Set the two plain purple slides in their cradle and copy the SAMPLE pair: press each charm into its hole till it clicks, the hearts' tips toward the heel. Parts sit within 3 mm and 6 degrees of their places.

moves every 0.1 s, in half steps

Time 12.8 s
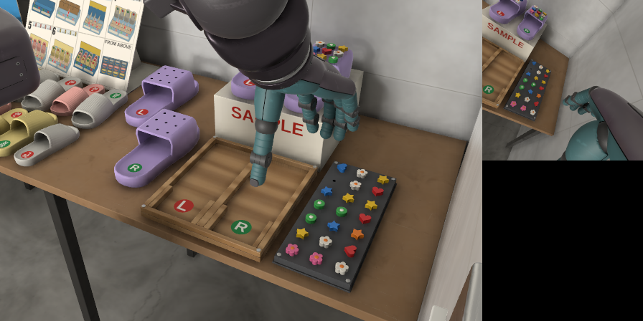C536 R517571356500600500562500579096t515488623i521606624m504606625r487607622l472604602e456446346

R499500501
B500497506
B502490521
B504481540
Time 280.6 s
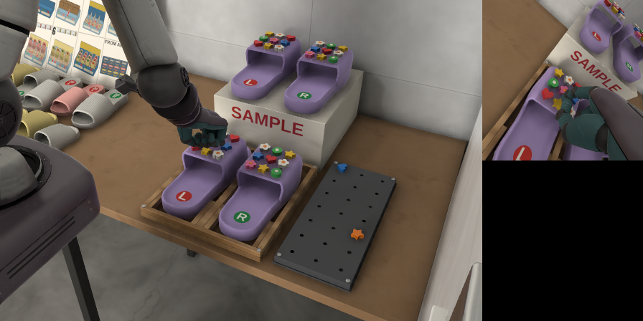C536 R483635442497600495547505588000t533578594i529610622m506540564r490538558l478538554e450498418

R515510527
R503520500
R496526487
R495528483
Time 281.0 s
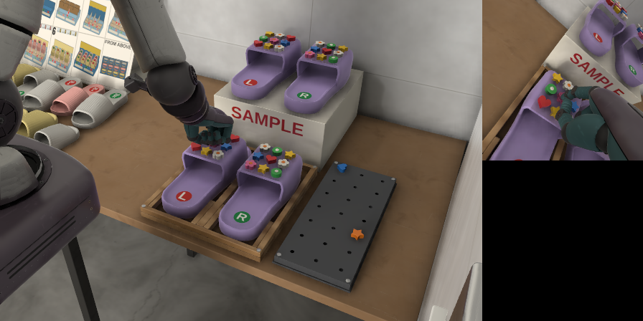C536 R485637445498600496547505588000t533578594i529611621m506540564r490538558l478538554e451500421

R494528481i499499500
R495526486i499497501
R497518491
R500508500i498491504
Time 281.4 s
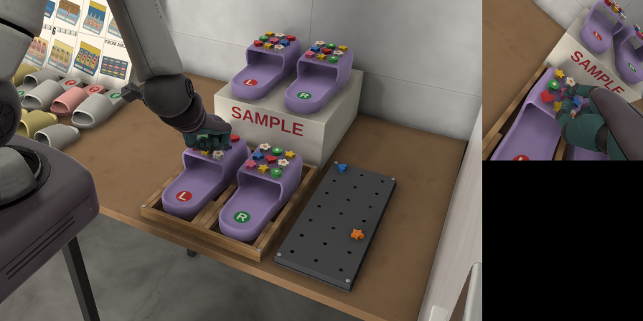C536 R484639443499600499547501588000t533578594i530618618m506540564r490538558l478538554e453503423

R504496507i498489505
R505482511i498488505
R507474516i498491504
R517476536i498492503
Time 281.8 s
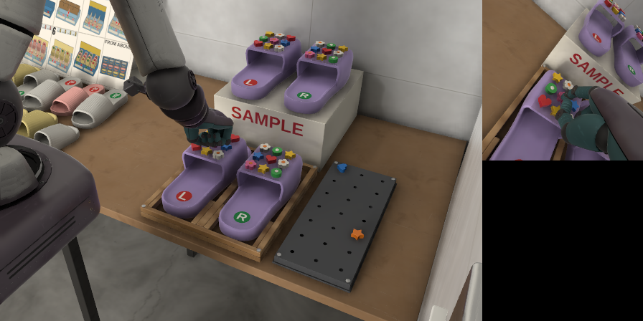C536 R485637445498600497547504588000t533578594i529608622m506540564r490538558l478538554e452500420

R528484556i499497501
R528496550i501502499
R516508529i501504498
R503520503i501504498
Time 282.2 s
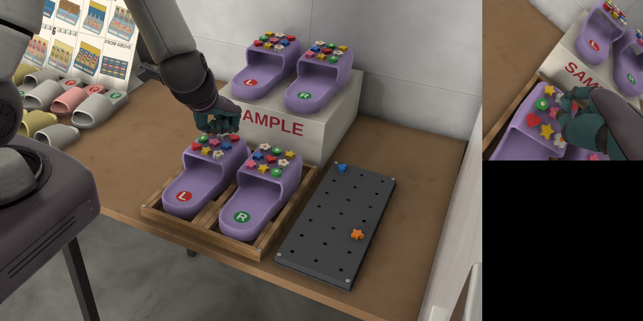C536 R489635453497600495547506588000t533578594i528608622m506540564r490538558l478538554e452500419

R496526487
R494528481i500501500
R494528481i500499501
R495526486i500498501
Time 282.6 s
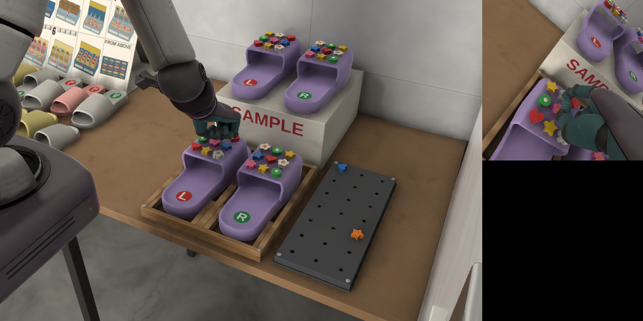C536 R489638451498600498547503588000t533578594i530615619m506540564r490538558l478538554e453502423

R497520491
R500508500
R503496509i499494503
R504484513i499493503
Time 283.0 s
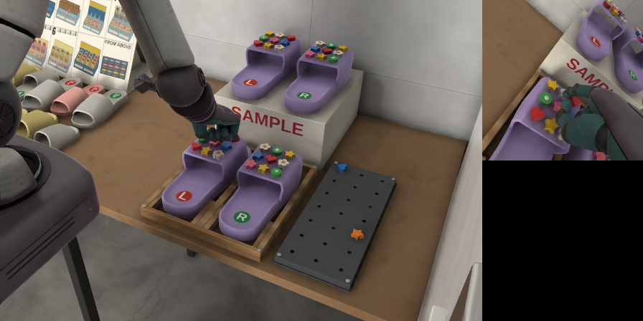C536 R489639451499600499547502588000t533578594i530616618m506540564r490538558l478538554e453503423

R500474514i498493503e482476478
R478476520i498492503e468478489
R458482525i499497502
R457498521i501501500
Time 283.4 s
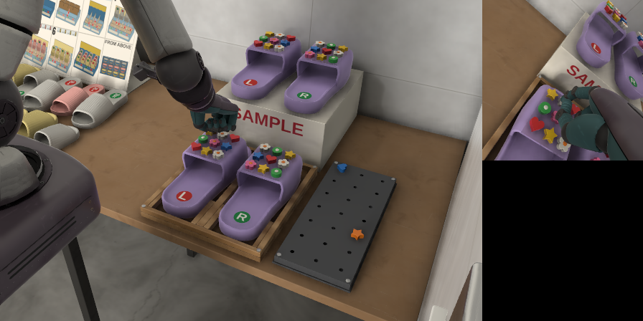C536 R486635455498600496547505588000t533578594i528606623m506540564r490538558l478538554e449499421

R473510509i501503499
R487522495
R495528486i500501499
R495528483
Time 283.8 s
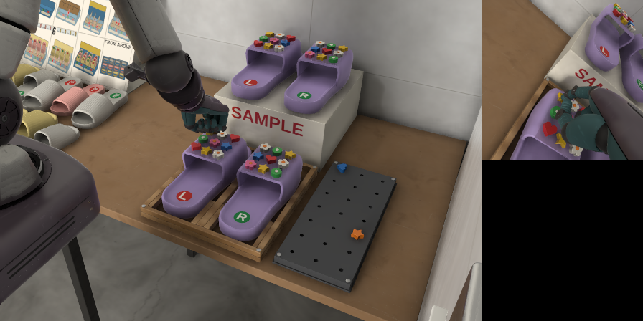C536 R483637456498600496547505588000t533578594i529611621m506540564r490538558l478538554e447501424

R495528480i500499500
R496524484i499497501
R497518491i499493503
R500508500i498491504
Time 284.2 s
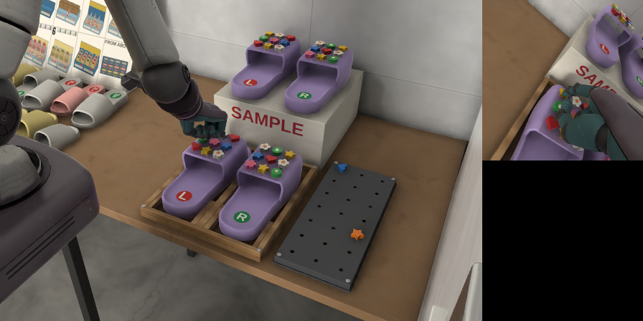C536 R482639454499600499547502588000t533578594i530617617m506540564r490538558l478538554e447503427

R503496509i498489505
R504484513i498489505
R501474507i498490505
R488476478
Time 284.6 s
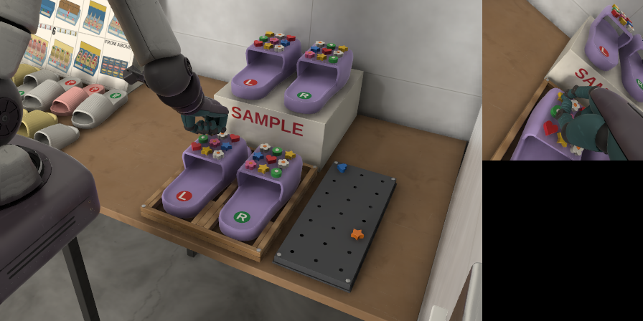C536 R483637456498600497547504588000t533578594i528609622m506540564r490538558l478538554e447501424

R475482450i499496502
R473496448i501502499
R483508467i501504498
R492522483
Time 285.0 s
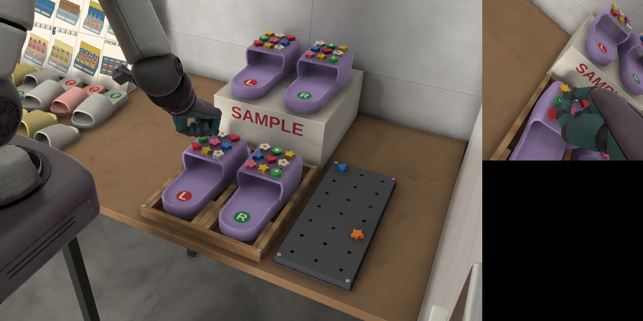C536 R479635450498600496547505588000t533578594i528606623m506540564r490538558l478538554e445498421

R496530484i500503499
R495528483
R495528480
Ri499497501
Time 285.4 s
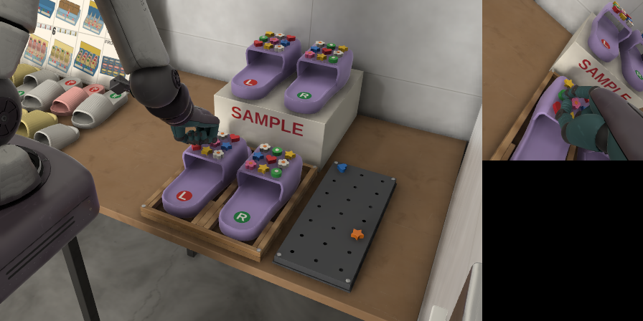C536 R478638447498600498547503588000t533578594i530615619m506540564r490538558l478538554e446501425

Ri499494502
R501508501
R503496509i498489504
R504482513i498489505
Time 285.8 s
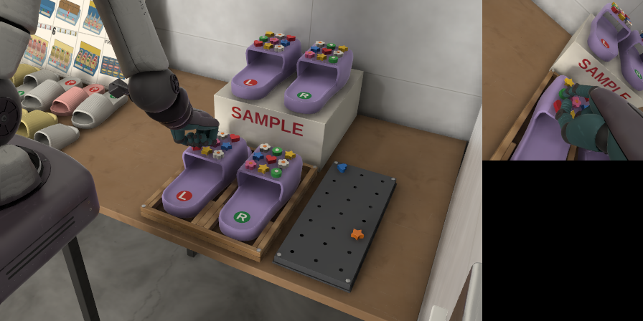C536 R478639447499600499547501588000t533578594i530617618m506540564r490538558l478538554e447502425

R501474507i498489504
R488476478
R476484451i499497501
R476496451i501503499
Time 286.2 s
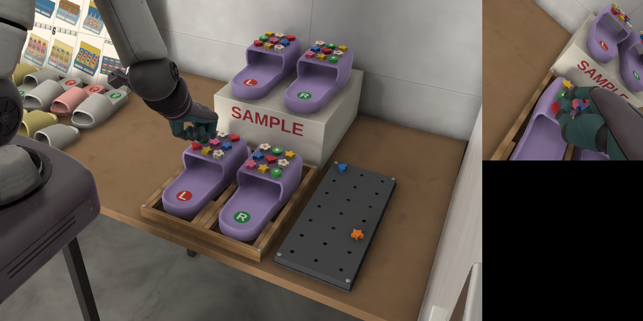C536 R477635445498600496547505588000t533578594i528605623m506540564r490538558l478538554e445498420

R484508468i501505499e494508514
R493520484e500520530
R493528484e507530537
R496530481
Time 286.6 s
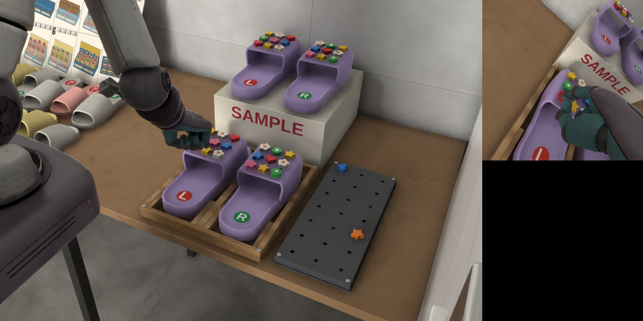C536 R475637441498600495547505588000t533578594i529610622m506540564r490538558l478538554e445500423

R495528480
Ri499497501
hold
R501508501
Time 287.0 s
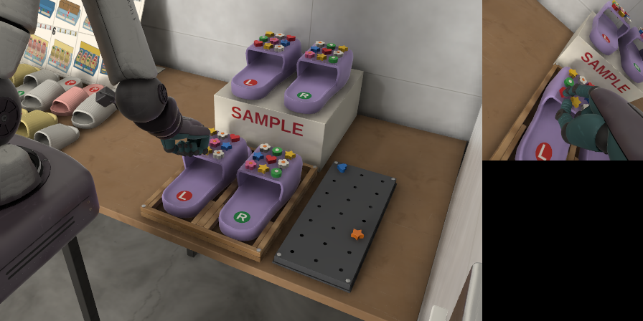C536 R474639439499600499547502589000t533578594i530618618m506540564r490538558l478538554e446502426

R504496507i498490504
R507482513i497488505
R505474511i497488504
R504476507
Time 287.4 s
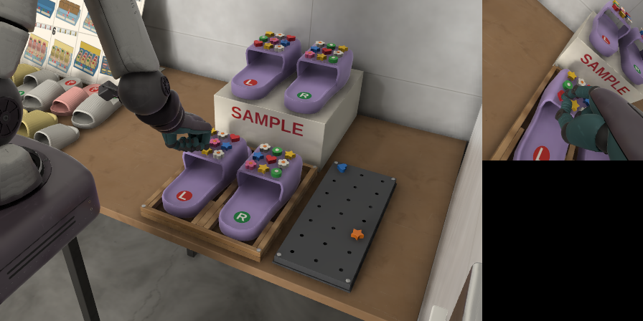C536 R475637441498600497547503588000t533578594i529611621m506540564r490538558l478538554e445499423

Ri500498501
Ri501504499
Ri501505499
hold
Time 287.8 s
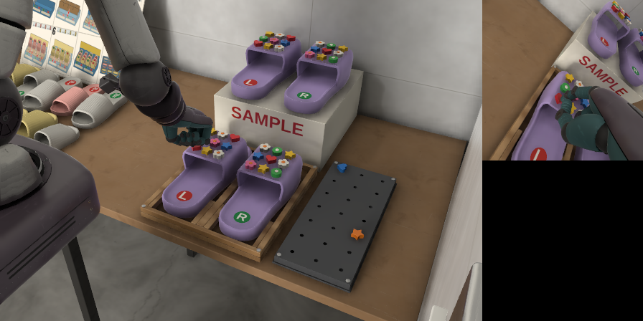C536 R475635442498600495547505588000t532578594i528607622m506540564r490538558l478538554e444497420

hold
R509488497
R521480494499500501500
R550482489496500501500
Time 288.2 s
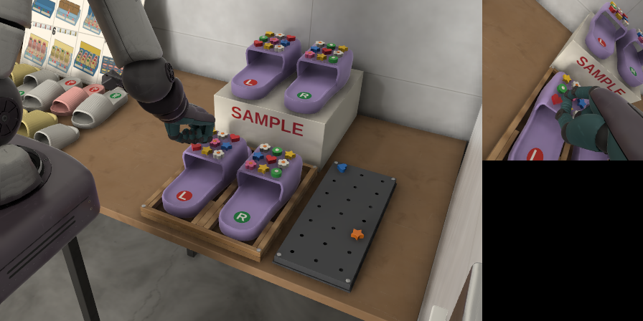C536 R477633441497600495547506588000t533578594i528610622m506540564r490538558l478538554e444496418

R576496484493500504500
R594506483491500505500
R597510483491500505500
R584508484493500504500
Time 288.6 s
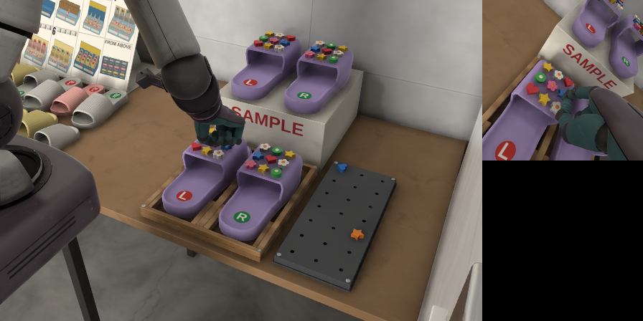C536 R492634439494599490546511588000t532578594i528610622m506540564r490538558l478538554e454496413

R563508485494500503500
R537518490
R517528495
R504536499
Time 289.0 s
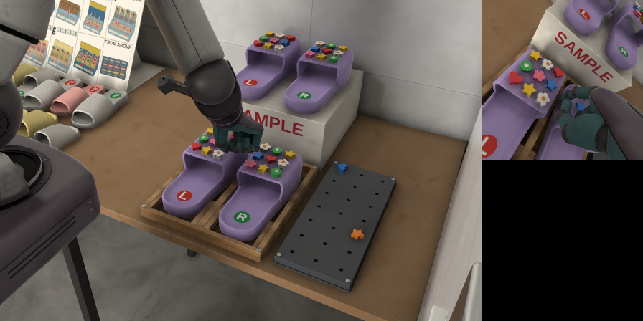C536 R498636438493599488546514588000t533578594i528610622m506540564r490538558l478538554e461499412

R501534499499500499500
R497524500
R493512501
R490502504
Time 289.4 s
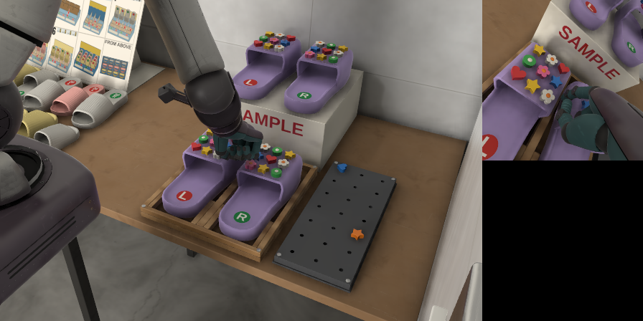C536 R498641438494599487546514587000t533578594i528610622m506540564r490538558l478538554e463503416

R490500501
R493498501
hold
R497498500i501500500
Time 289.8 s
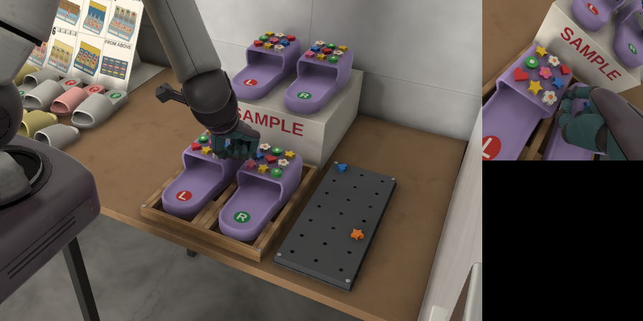C536 R497641438494599487546514587000t533578594i528610622m506540564r490538558l478538554e462503417

R499500499
R503500497
R507500493
hold
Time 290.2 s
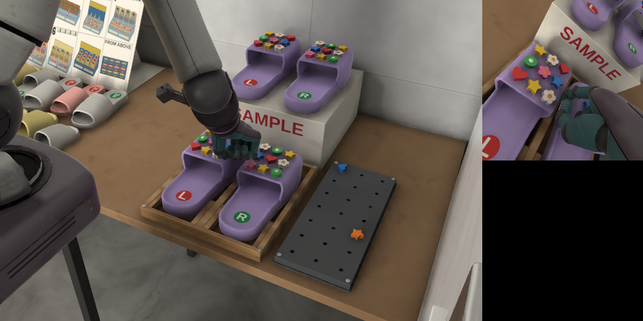C536 R497641438494599487546514587000t533578594i529610622m506540564r490538558l478538554e462503417

hold
hold
hold
R501480499
R502460496501502501500
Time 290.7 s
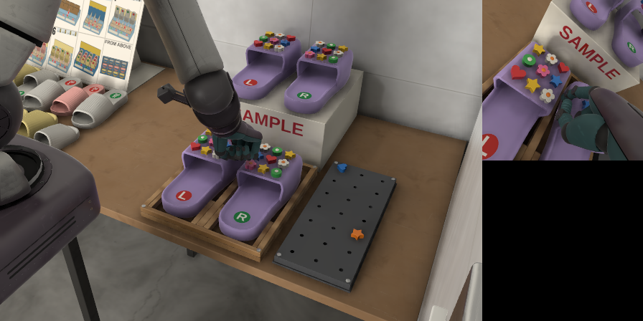C536 R498641438494599487546514587000t533578594i529610622m506540564r490538558l478538554e463503416

R506434489504506499500e468452448
R511416479506512497500
R520400465509520495500
R526388454512526492500
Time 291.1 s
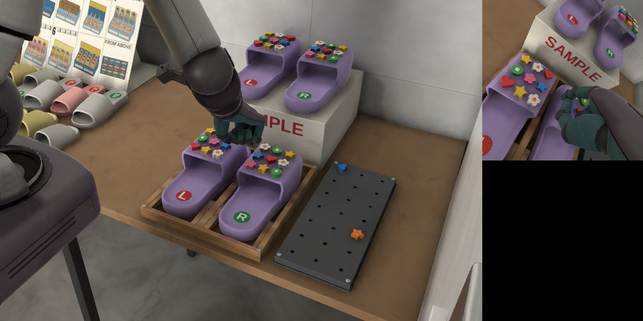C536 R500628436495599491551511585000t533578594i529610622m506540564r490538558l478538554e456494406

R529386449512530492500
R527390450512528492500
R521410458510524493500
R517434468507518493500
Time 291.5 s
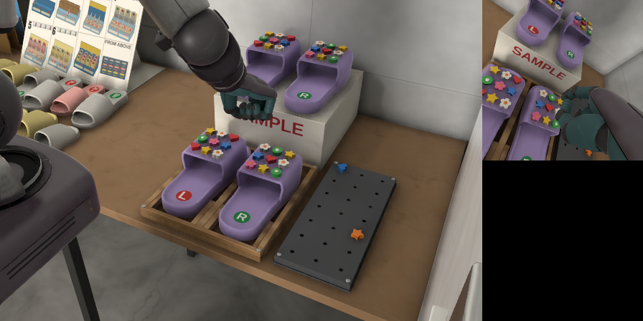C536 R504610428498600498565502576000t533578594i529610622m506540564r490538558l478538554e443485391

R511462479
hold
hold
hold
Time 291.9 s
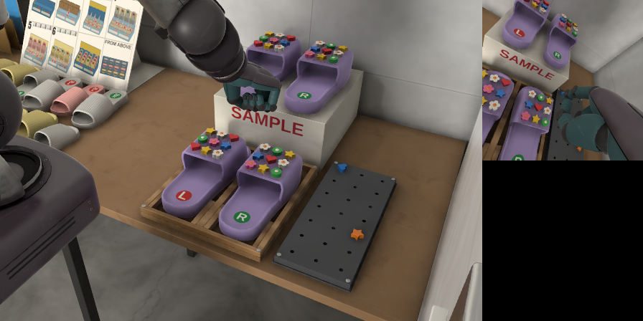C536 R506605425500600500568500573000t533578594i529610622m506540564r490538558l478538554e439483387

hold
R492510512499498501500
R486522529497494503500
R480540552496488504500
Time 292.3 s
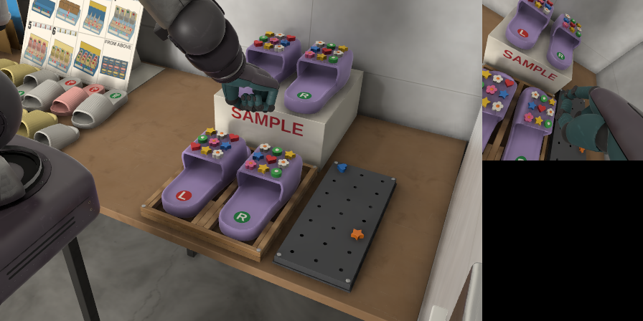C536 R505607428499600499567501574000t533578594i529610622m506540564r490538558l478538554e440484388

R475554567494486505500
R470564580494484505500
R466570587494482505500
R466574589493480507500
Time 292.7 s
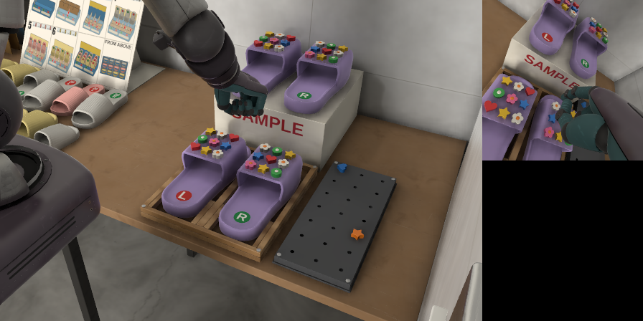C536 R500617439497600495560506579000t533578594i529610622m506540564r490538558l478538554e448488398

R466574589491480505500
R467570585491482505500
R469562578493482504500
R474550563496486504500
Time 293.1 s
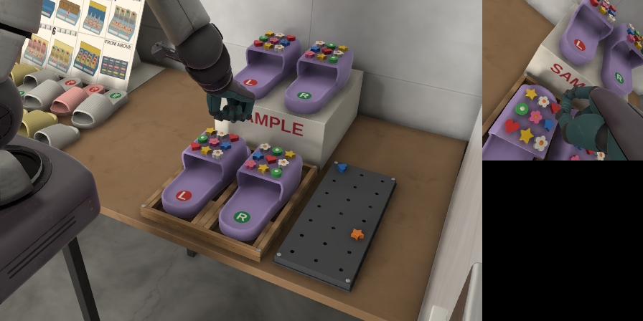C536 R494630455494599489550513586000t533578594i529610622m506540564r490538558l478538554e454496411

R480540546497490503500
R489536527499494501500
R495538513
R499538501
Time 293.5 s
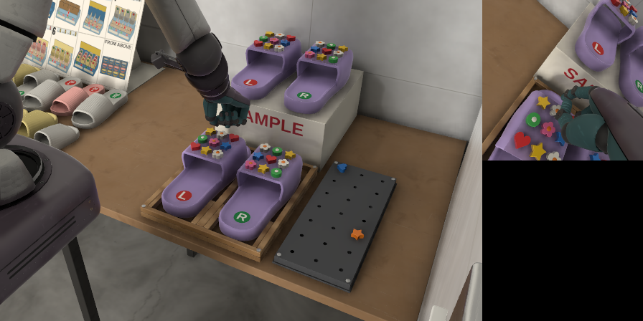C536 R492637460493599487547514587000t533578594i529610622m506540564r490538558l478538554e456501419

R499534499
R497524494
R497512491
R496502490
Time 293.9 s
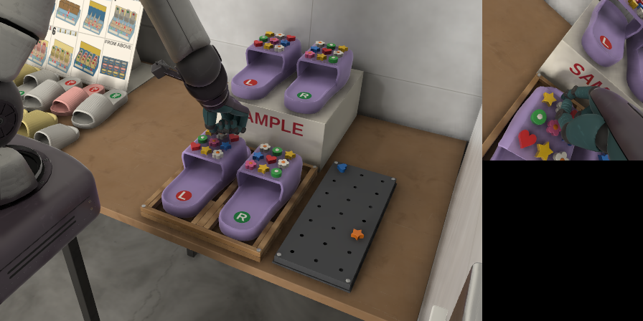C536 R492641460493599487547514587000t532578594i529610622m506540564r490538558l478538554e455505424

R498498489
R497498491
R496500493
hold
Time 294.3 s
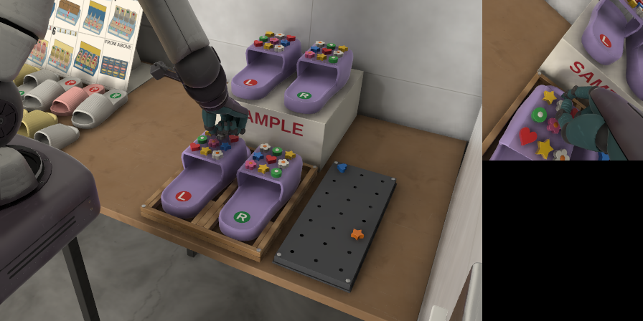C536 R492641459494599488547514587000t532578594i529610621m506540564r490538558l478538554e455504424

hold
R503498503
R505498509
hold
